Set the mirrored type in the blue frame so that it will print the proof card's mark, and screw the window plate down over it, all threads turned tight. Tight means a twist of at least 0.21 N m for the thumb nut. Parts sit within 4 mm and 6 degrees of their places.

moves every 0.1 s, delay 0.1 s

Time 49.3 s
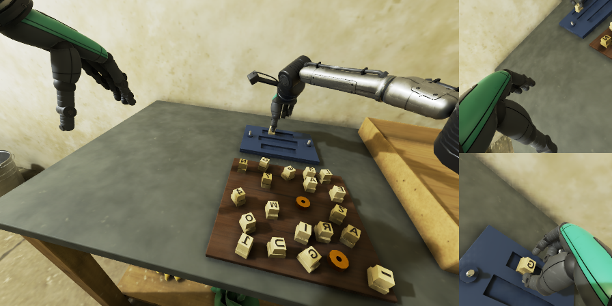C536 R542567394502600501522499597020t515522625i515571626m507543574r490540566l479539559e573516292 L446532324500600500467500406096t515512623i521394624m504394625r487393622l472396602e385503236 E490514

R500479500
R500482500
R500487500
R500493499
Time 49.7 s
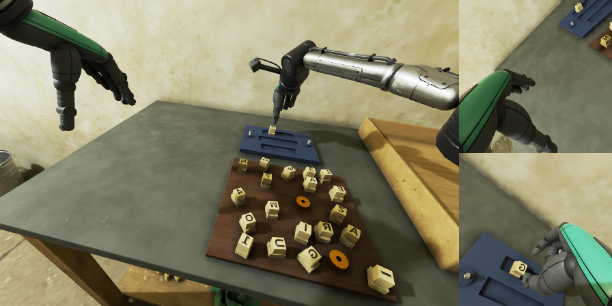C536 R542559394502600501522499597020t515522625i515571626m507543574r490540566l478539560e572514292 L446532324500600500467500406096t515512623i521394624m504394625r487393622l472396602e385503236 E490514

hold
hold
hold
B498497501
B492489503
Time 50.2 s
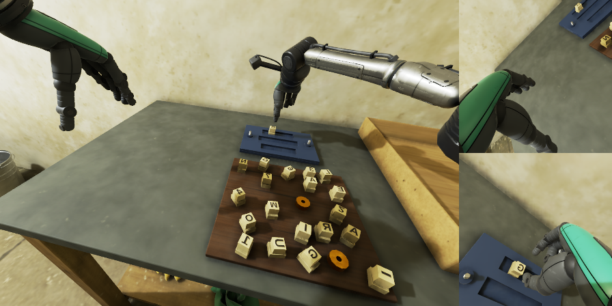C536 R542558394502600501522499597020t515522625i515571626m507543574r490540566l478539560e572513291 L446532324500600500467500406096t515512623i521394624m504394625r487393622l472396602e385503236 E490514

B483478506
B475468509
B470461511
B469459511
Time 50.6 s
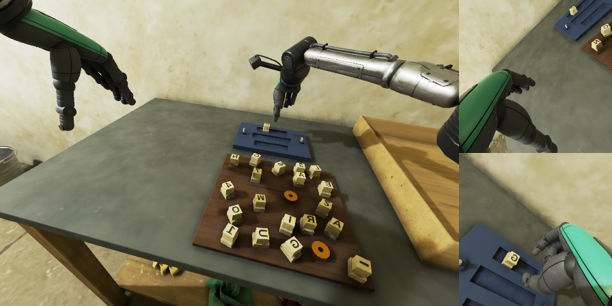C536 R542558394502600501522499597020t515522625i515571626m507543574r490540566l478539560e570513292 L446532323500600500467500406096t515512623i521394624m504394625r487393622l472396602e384503238 E490514

B471462511
B477469509
B485480506
B494491502
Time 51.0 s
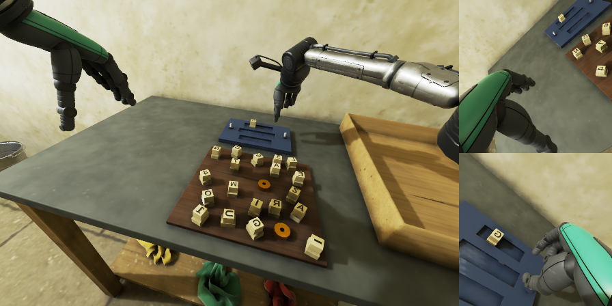C536 R542558394501600501522499597020t515522625i515571626m507543574r490540566l478539560e570513292 L446531324500600500467500406096t515512623i521394624m504394625r487393622l472396602e384503238 E490514

hold
hold
hold
hold
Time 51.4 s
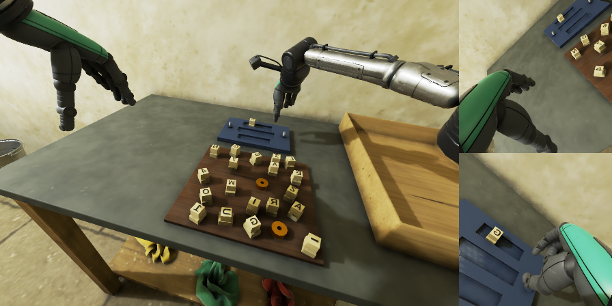C536 R542559393502600501522499597020t515522625i515571626m507543574r490540566l478539560e572513291 L446532323500600500467500406096t515512623i521394624m504394625r487393622l472396602e386503236 E490514

hold
hold
hold
hold
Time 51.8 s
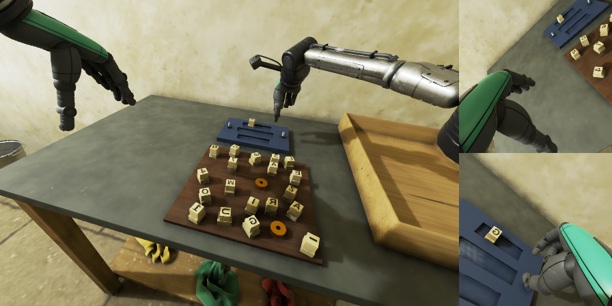C536 R542558394502600501522499597020t515522625i515571626m507543574r490540566l478539560e572513291 L446532324500600500467500406096t515512623i521394624m504394625r487393622l472396602e385503236 E490514

hold
R500499498500499500500t501501500i500498500
R500496493500495500500t501502500
R500493486500489500500t500502500
R500492477500482500500
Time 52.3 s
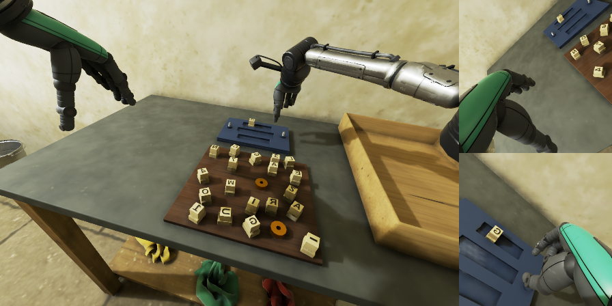C536 R542558393502600501520499598019t515523625i515570626m507543574r490540566l478539560e573513291 L446532324500600500467500406096t515512623i521394624m504394625r487393622l472396602e385503236 E490514

R500494469500477500500
R500495461500470501500
R499496455499465501500e546506473
R499497450499460501500e542509473
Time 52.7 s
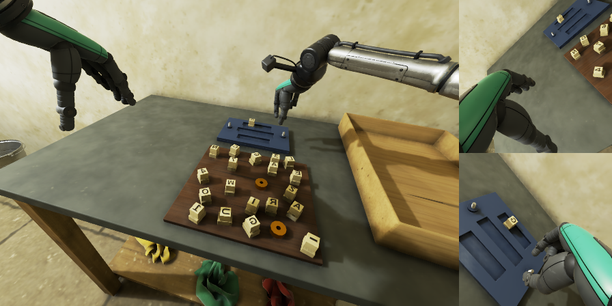C536 R542556381502600502489499599017t515524625i515569626m507543574r490540566l478539560e589513284 L446532324500600500467500406096t515512623i521394624m504394625r487393622l472396602e385503236 E490514

R499498447499458500500
R499500446499457500500
R499499446499457500500
R499499446499457500500
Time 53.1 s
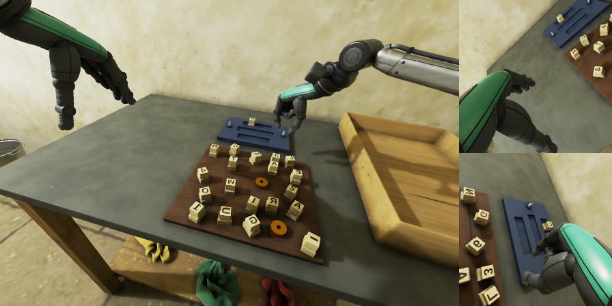C536 R541555361501600502438499578017t515524625i515569626m507543574r490540566l478539560e604517273 L446531323500600500467500406096t515512623i521394624m504394625r487393622l472396602e385503236 E490514

R499499446498457500500e514509487
R499500446498457500500e510506489
R499500446498457500500e508505491
R499501445498456500500e505504495
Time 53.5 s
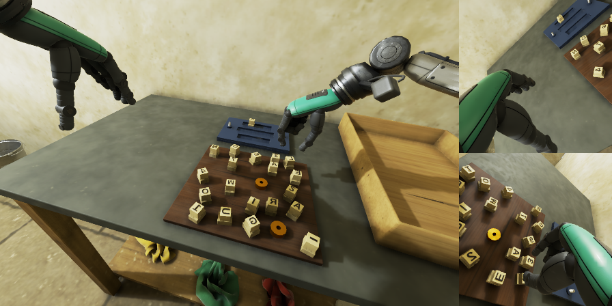C536 R541555339500600502405500530017t515524625i515569626m507543574r490540566l478539560e611522267 L446531324500600500467500406096t515512623i521394624m504394625r487393622l472396602e385503236 E490514

R498501446498456500500
R498502446498456500500
R499503446498457500500
R499505448499459500500
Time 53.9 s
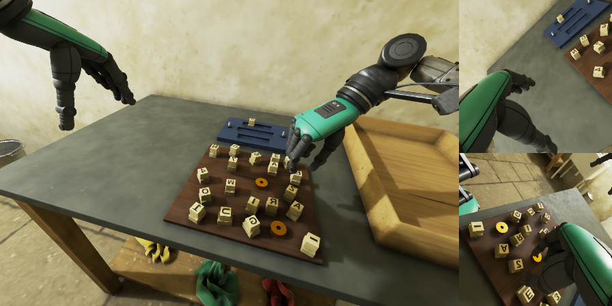C536 R540555318500600501404500470017t515524625i515569626m507543574r490540566l478539560e613523265 L446532323500600500467500406096t515512623i521394624m504394625r487393622l472396602e385503236 E490514

R499508452499462499500
R499510458499467499500e499500502
R499512465498472500500e498498502
R499514475498480500500e499502502
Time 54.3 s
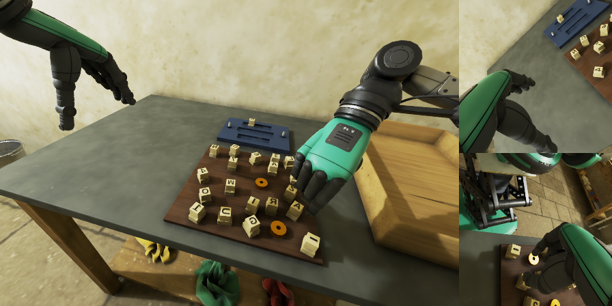C536 R539558299500600502432501426017t515524625i515569626m507543574r490540566l478539560e613525265 L446531323500600500467500406096t515512623i521394624m504394625r487393622l472396602e385503236 E490514

R500515484499487500500e499504502
R500511492e499502501
R500504497500498500500
R500500499
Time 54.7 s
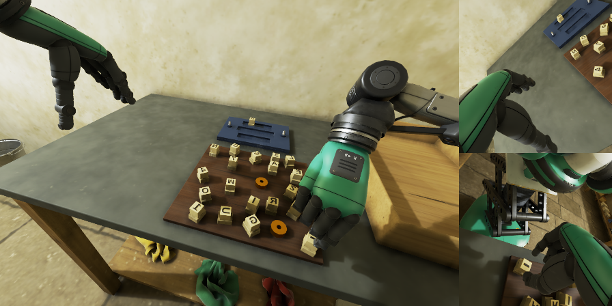C536 R539563291500600500449500414017t515524625i515569626m507543574r490540566l478539560e613525265 L446531323500600500467500406096t515512623i521394624m504394625r487393622l472396602e385503236 E490514

hold
hold
R499504501499500500500
R499509501
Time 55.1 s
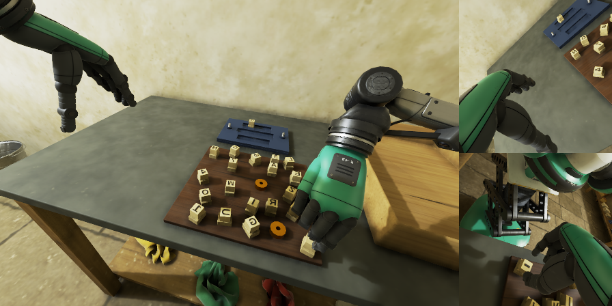C536 R539564291500600500449500414017t515524625i515569626m507543574r490540566l478539560e613526265 L446532324500600500467500406096t515512623i521394624m504394625r487393622l472396602e385503236 E490514

R499513500
R500513500
R500511500
R500507500
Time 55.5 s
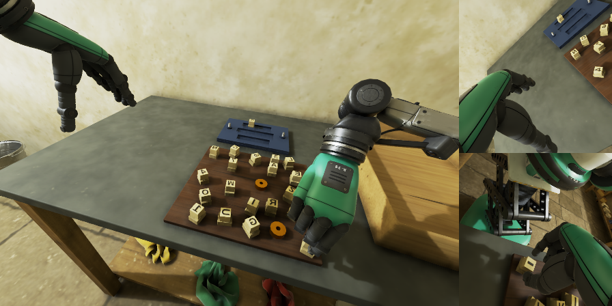C536 R539569292500600500449500414017t515524625i515569626m507543574r490540566l478539560e613527265 L446532324500600500467500406096t515512623i521394624m504394625r487393622l472396602e385503236 E490514

R500503500
hold
hold
Rt500503500i500495500
Rt500505500i500493500
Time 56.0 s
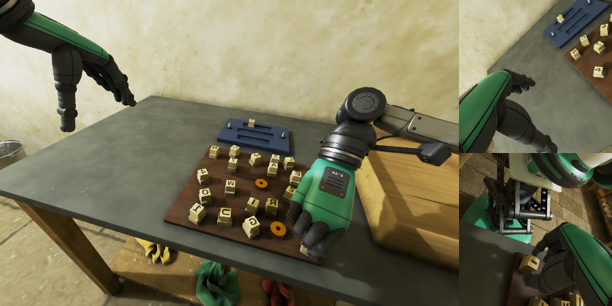C536 R539571292500600500449500414017t515524625i515569626m507543574r490540566l478539560e613528265 L446532324500600500467500406096t515512623i521394624m504394625r487393622l472396602e385503236 E490514

Rt500505500i500493500
Rt500505500i500493500
Rt500505500i501493500
Rt500501499i500496499
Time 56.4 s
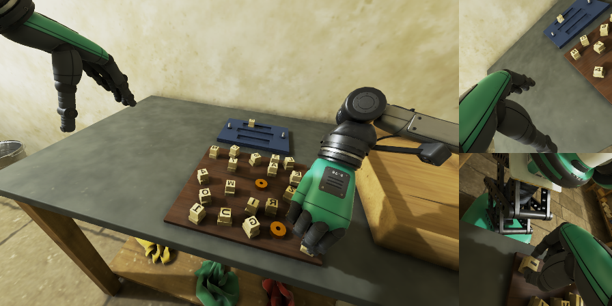C536 R539571292500600500449500414009t515529625i515562626m507543574r490540566l478539560e613528265 L446532324500600500467500406096t515512623i521394624m504394625r487393622l472396602e385503236 E490514

Rt501508497i502490496m500500499r500500499l501500499
Rt502516494i503484493m500500497r500500497l501500497
R500499499t502522493i503481492
R500490499m500500497r500500497
